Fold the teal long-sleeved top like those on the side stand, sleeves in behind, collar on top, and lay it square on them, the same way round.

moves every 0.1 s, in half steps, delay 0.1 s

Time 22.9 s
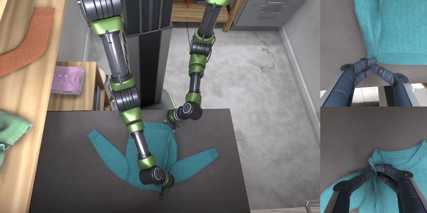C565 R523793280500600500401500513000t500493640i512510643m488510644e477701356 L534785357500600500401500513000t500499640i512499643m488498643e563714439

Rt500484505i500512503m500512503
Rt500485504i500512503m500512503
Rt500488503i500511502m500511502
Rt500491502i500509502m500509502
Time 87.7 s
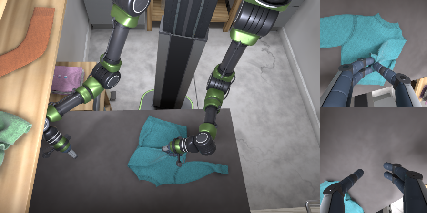C565 R411762310509599492424512564045t500468646i512531647m488530646e451715390 L529760312477597501403477506000t500506643i512493645m488493645e586725392

L560540517500488484500
L558540517500488484500
L554538519500488487500
L545532517500490487500
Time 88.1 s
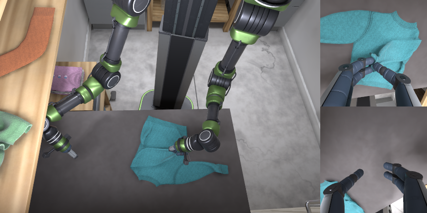C565 R411762310509599492424512564045t500468646i512531647m488530646e451715390 L539767315485599500401485500000t500506643i512493645m488493645e588725398

L536526516500492490500
L524516511
hold
L506502502
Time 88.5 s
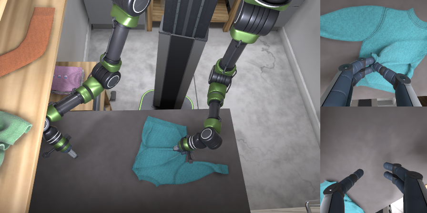C565 R411762310509599492424512564045t500468646i512531647m488530646e451715390 L545771317491600500401491495000t500506643i512493645m488493645e589725402

hold
hold
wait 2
L509506507498496499500
L520512513500494497500
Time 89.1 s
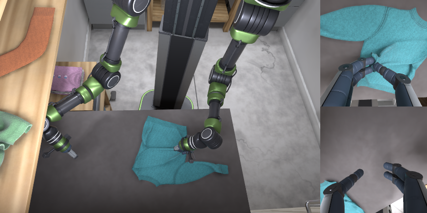C565 R411762310509599492424512564045t500468646i512531647m488530646e451715390 L545772317492600500400492495000t500506643i512493645m488493645e589725402

L531522522499490494500
L539528528501486493500
L542532531502484491500
L545532530502484491500
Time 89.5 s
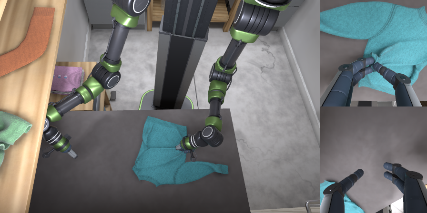C565 R411762310509599492424512564045t500468646i512531647m488530646e451715390 L550775320494600499401494489000t500506643i512493645m488493645e591725408

L542530528502486491500
L535524523501488493500
L523516516499492494500
hold
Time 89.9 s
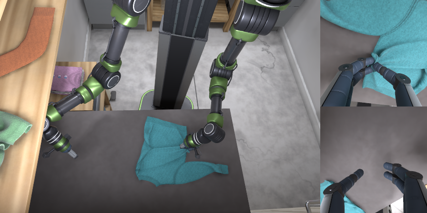C565 R411762310509599492424512564045t500468646i512531647m488530646e451715390 L555779324498600500402498483000t500506643i512493645m488493645e591725412

hold
L503500502t500494498
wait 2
Li500506498m500506498
hold
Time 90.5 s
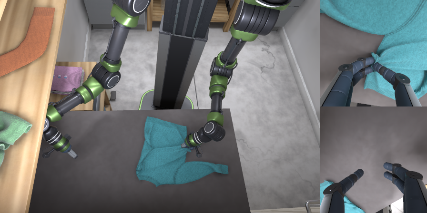C565 R411762310509599492424512564045t500468646i512531647m488530646e451715390 L557780325500600499402500481000t500506643i512493646m488493646e592725413

R511498509500498500500
R525498517502496501500 Lt500494497
R541498529502494501500 Lt500493497
R554498538502490501500
R567500548502488504500
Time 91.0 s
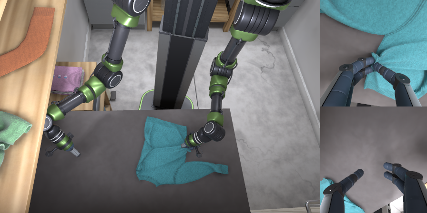C565 R416762314509599493422511561045t500468646i512531647m488530646e455717393 L557780325500600500402500481000t500506644i512493646m488493646e592725414

R579502555502486504500
R591504562502484504500
R602506568503482502500
R608506570503482502500
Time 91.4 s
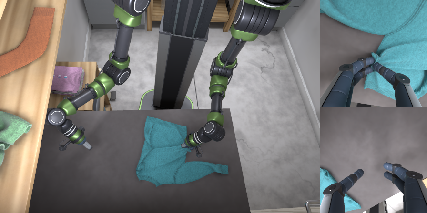C565 R426763321507600494418509556045t500468646i512531647m488530646e462721399 L557780325500600500402500481000t500506644i512493646m488493646e592725413

R611508572505482504500
R611510572505482504500
R611512572503482502500
R611512569502482504500
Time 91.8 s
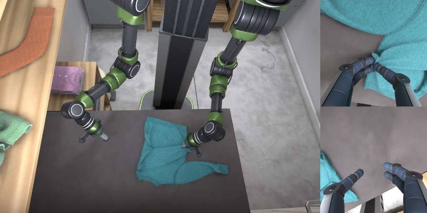C565 R446765334505600497412505547045t500468646i512531647m488530646e475725414 L557780325500600500402500481000t500506644i512493646m488493646e592725413

R612512568502482504500
R610514567502484504500
R610518567503484502500
R612522565503484502500
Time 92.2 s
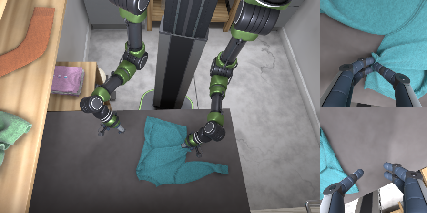C565 R461767343503600499408503540045t500468646i512531647m488530646e482725424 L557780325500600500402500481000t500506644i512493646m488493646e592725413

R613526563500484503500
R611530562500486503500
R610534561500486503500
R605534560500488503500
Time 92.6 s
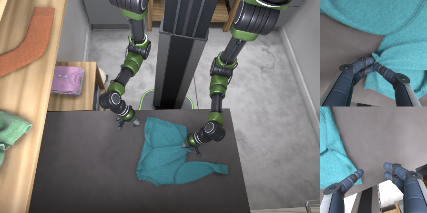C565 R480771353500600500405500531045t500468646i512531647m488530646e487723442 L557780325500600500402500481000t500506644i512493646m488493646e592725413

R599536555500488503500
R588534549502490501500
R579532542502490501500
R564528535
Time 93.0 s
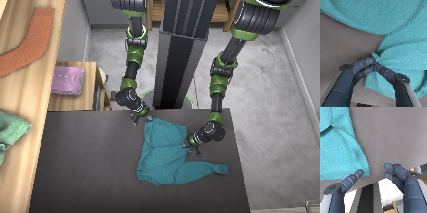C565 R493776360499600500403499526045t500468646i512531647m488530646e484721450 L557780325500600499402500481000t500506644i512493646m488493646e592725413

R553522529500494500500
R537514521
R521508512
hold
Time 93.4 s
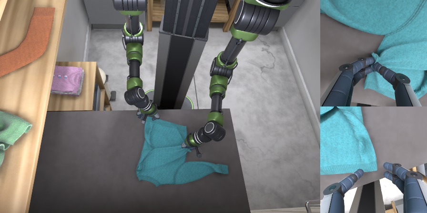C565 R501780365498600501403498523045t500468646i512531647m488530646e479720454 L557780325500600500402500481000t500506644i512493646m488493646e592725413

hold
R502500501
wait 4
R499500502
hold
hold
hold
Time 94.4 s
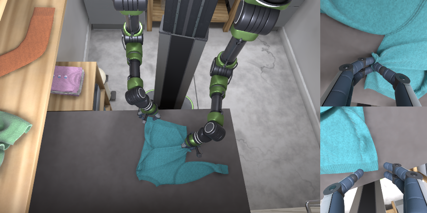C565 R502780365498600501403498523045t500468646i512531647m488530646e478719454 L557780325500600500402500481000t500506644i512493646m488493646e592725413

R499520502t500499500i500501500m500501500
R499538502
R499552502
R500552503
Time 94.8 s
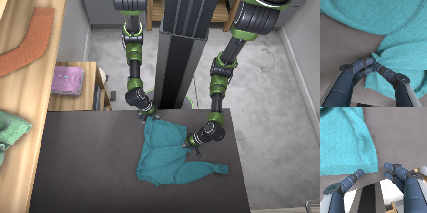C565 R501784365498600501403498523046t500468645i512531647m488531646e478720454 L557780325500600499402500481000t500506644i512493646m488493646e592725413

R502544501
R502536501
R500528500
R499522502
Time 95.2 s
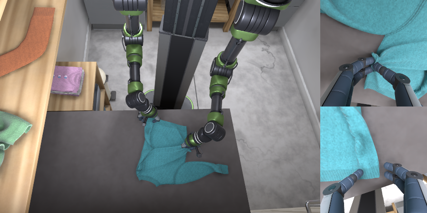C565 R502791365498600501403498523047t500468645i512531647m488531646e478720453 L557780325500600499402500481000t500506644i512493646m488493646e592725413

hold
R500506503
hold
hold
R502502501
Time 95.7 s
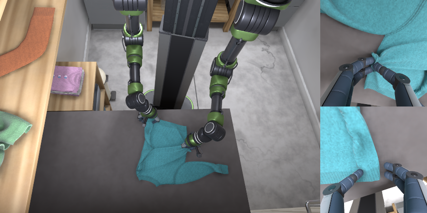C565 R501793365499600500403499523046t500468645i512531647m488531646e478720453 L557780325500600499402500481000t500506644i512493646m488493646e592725413

R504502501t500504500i500497500m500497500
Rt500503500
R507502501500498503500m500498500
R507500501502498507500t500506499i500495499m500495499
R507500501504500514500t500504500i500495500m500495500
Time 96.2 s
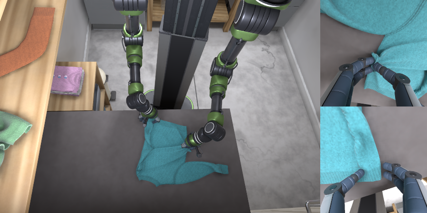C565 R502793364498600500403498523041t500471645i512529647m488529646e478720453 L557780325500600499402500481000t500506644i512493646m488493646e592725413

R508498499507500523500t500500501i500499500m500499500
R510496500508500535500t500503500i500498500m500498500
R511494499509500543500t500502500i500497500m500498500
R513496500510500546500i500498500m500498500
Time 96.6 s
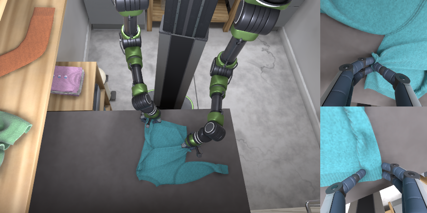C565 R504792364483599504404483522034t500474645i512525646m488525646e474721448 L557780325500600499402500481000t500506644i512493646m488493646e592725413

R508496499507500536500t500505499i500495499m500495499
Rt500500501i500499500m500499500
Rt500504499i500496499m500497499
Rt500499501i500500501m500500501
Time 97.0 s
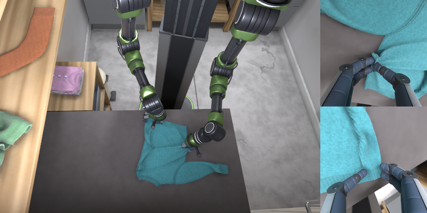C565 R505791364469595507408468521028t500477645i512522646m488522646e472723443 L557780325500600500402500481000t500506644i512493646m488493646e592725413

Rt500504500i500497500m500497500
Rt500500501i500500501m500500501
Rt500495501i500505500m500504500
R498500503500500497500t500493501
R492500504499500494500t500492501m500504500
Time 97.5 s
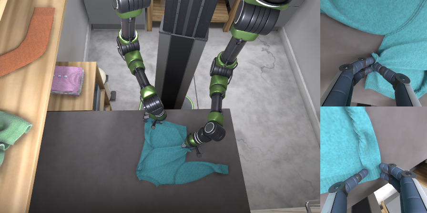C565 R504791364468595507408467521028t500478645i512523647m488523646e472723443 L557780325500600500402500481000t500506644i512493646m488493646e592725413

R489500504497500488500t500489501i500505500m500505500
R488502506496500479500t500489501
R488506506494500472500t500487500i500504500m500505500
R488508506493500467500i500503500
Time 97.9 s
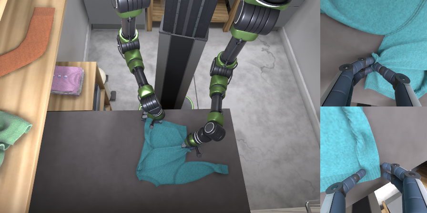C565 R503791364473596506406473521038t500473645i512528647m488528646e472722445 L557780325500600499402500481000t500506644i512493646m488493646e592725413

R491510505492502465500t500490501
R493510502490502467500t500492501
R496510502492500471500
R499508502493500477500t500499501i500498500m500497500
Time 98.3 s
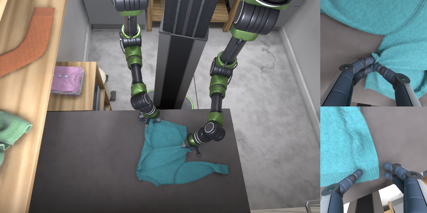C565 R502792365491600503403491522048t500466645i512530647m488531646e476720451 L557780325500600499402500481000t500506644i512493646m488493646e592725413

R502506501t500503500
R504504501t500504500i500495500m500495500
R506502499t500505500
R507502501i500495500m500495500
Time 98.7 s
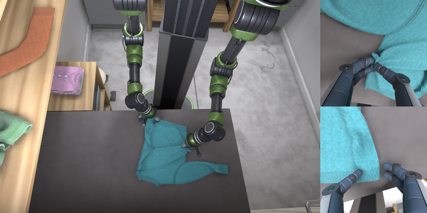C565 R502793365501600500403501523045t500467645i512528647m488528646e479720453 L557780325500600499402500481000t500506644i512493646m488493646e592725413

R508502499t500504500
R508502499500500500500t500505500i500495500m500495500
R508502499
Rt500504500
